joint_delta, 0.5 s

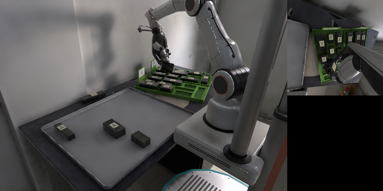R joints 19 36 72 -44 106 -28, 546 -202 176, -77 16 -61, 53 -38 -76, 30, tips 21 32 176, 21 103 178, 9 64 89, -15 60 79, -31 60 72. Torso joints 427. Camera -193 732 573, 62 -63 -46, -71 -70 0

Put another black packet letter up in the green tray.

R544494571307343821485t502527493i504472493m500499501r500500500l501500500
